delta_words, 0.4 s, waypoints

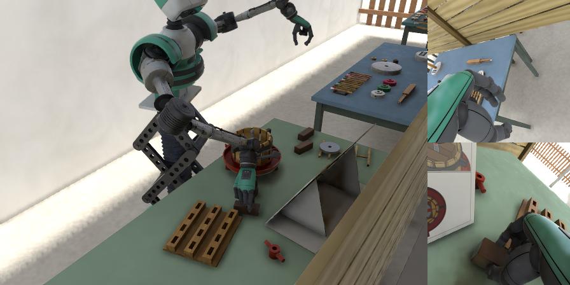R 106 903 1042, 6 99 -16, -27 -13 -95, 16, tips 15 24 124, 15 68 125, 6 44 72, -10 40 64, -21 39 58. L 415 539 1822, -1 100 0, -100 -1 -2, 33, tips 14 -23 124, 24 -70 125, 6 -70 125, -10 -41 66, -22 -39 60. Base. Camera 1695, -2 52 86, 100 3 0

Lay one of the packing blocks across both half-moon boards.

R up 9 close 15t501513497i502488497m500500495r500500495l501501497 L right 0 close 1t500501500m500500500r500500500l500500500 B500500500
